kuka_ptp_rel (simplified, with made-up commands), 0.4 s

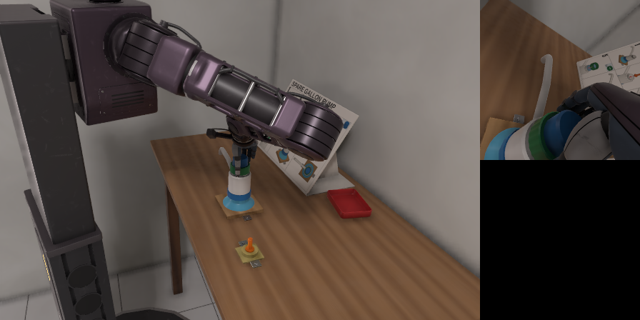R joints 62 51 -102 132 26 -51 51, 349 -56 136, -1 0 -100, 66 75 -1, 66, tips 13 0 105, 18 78 105, 4 78 105, -10 79 102, -23 79 90. Torso joints 781. Base. Camera -197 -795 637, 53 71 -47, 81 -58 3

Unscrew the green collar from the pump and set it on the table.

PTP_REL {A1 -1.10, A2 -0.23, A3 0.86, A4 0.69, A5 -1.68, A6 -2.51, A7 2.73}
GRIP(63.8)
SET_thumb({thumb_x -0.2, thumb_y 3.2, thumb_z -0.1})
SET_index({index_x -0.5, index_y -2.5, index_z 0.0})
SET_middle({middle_x 0.0, middle_y -3.4, middle_z -0.9})
SET_ring({ring_x 0.0, ring_y -2.1, ring_z 0.0})
SET_little({little_x 0.1, little_y -3.2, little_z 0.6})
